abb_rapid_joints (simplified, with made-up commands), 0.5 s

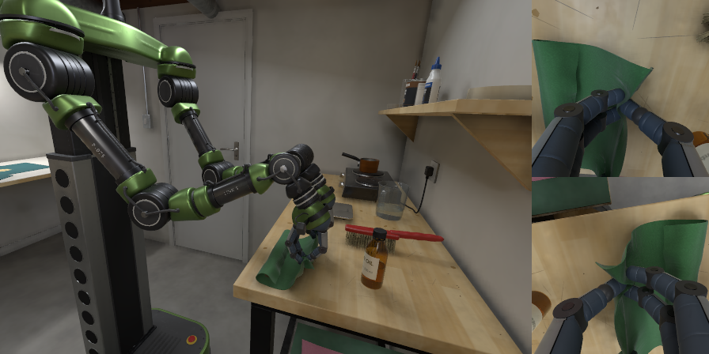R joints -15 30 86 -11 -77 -164, 683 -86 968, 0 0 -100, -100 4 0, 0, tips 0 -2 145, 12 15 143, -12 8 148. L joints -17 31 84 -12 -77 -163, 684 64 967, 0 0 -100, 100 3 0, 0, tips 0 8 146, 12 -4 147, -12 -5 147. Torso joints 638. Base. Camera 745 -630 1318, -30 92 -26, 95 32 4
T_ROB_R: MoveAbsJ [-14.7,30.3,86.0,-11.3,-77.4,-164.2], v10, fine, tool0;
T_ROB_R: g_MoveTo 0.0;
T_ROB_R: Set_thumb [0.0,-2.0,144.6];
T_ROB_R: Set_index [11.5,14.6,143.3];
T_ROB_R: Set_middle [-11.5,8.5,147.6];
T_ROB_L: MoveAbsJ [-16.7,31.4,84.0,-12.0,-77.0,-163.0], v10, fine, tool0;
T_ROB_L: g_MoveTo 0.0;
T_ROB_L: Set_thumb [0.0,7.8,145.7];
T_ROB_L: Set_index [11.5,-3.9,146.7];
T_ROB_L: Set_middle [-11.5,-4.6,146.9];
Set_torso [637.6];
Set_base [0.0,0.0,0.0];

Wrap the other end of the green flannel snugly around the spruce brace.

T_ROB_R: MoveAbsJ [-15.9,26.9,97.3,-11.8,-85.4,-164.8], v100, fine, tool0;
T_ROB_R: Set_thumb [0.0,13.5,135.9];
T_ROB_R: Set_index [11.5,13.6,143.3];
T_ROB_R: Set_middle [-11.5,-8.9,140.4];
T_ROB_L: MoveAbsJ [-17.9,28.0,95.6,-12.5,-85.3,-163.7], v100, fine, tool0;
T_ROB_L: g_MoveTo 0.4;
T_ROB_L: Set_thumb [0.0,-10.8,136.2];
T_ROB_L: Set_index [11.5,9.7,140.0];
T_ROB_L: Set_middle [-11.5,9.8,140.1];
Set_base [0.1,0.0,0.0];
